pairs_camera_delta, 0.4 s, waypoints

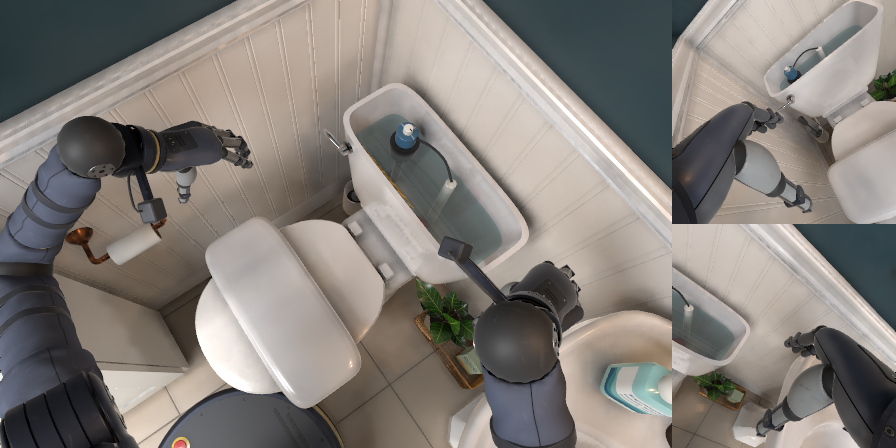R 242 102 627, 0 32 95, 83 -54 18, 96, tips 15 -12 123, 21 106 124, 4 106 125, -13 107 122, -28 104 102. L -198 -74 749, 0 32 95, -83 54 -18, 96, tips 15 12 123, 21 -106 124, 4 -106 125, -13 -107 122, -28 -104 102. Camera 1151, 0 -32 -95

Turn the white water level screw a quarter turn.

R: position x=+0 y=+0 z=+0 | L: grip=-11 index index_x=-4 index_y=+0 index_z=+0 middle middle_x=+0 middle_y=+44 middle_z=-15 ring ring_x=+0 ring_y=+42 ring_z=-6 little little_x=+2 little_y=+24 little_z=+7
